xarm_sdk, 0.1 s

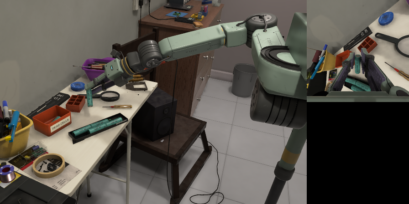R 775 -239 108, 81 7 -59, -36 -72 -59, 17. Camera 407 605 586, 15 -85 -50, -98 -20 6
arm.set_servo_cartesian([775.2, -239.3, 108.5, -135.0, -33.8, -55.8])
arm.set_gripper_position(119)

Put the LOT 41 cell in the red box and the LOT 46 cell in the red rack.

arm.set_servo_cartesian([793.5, -239.6, 117.5, -133.4, -47.9, -48.4])
arm.set_gripper_position(0)
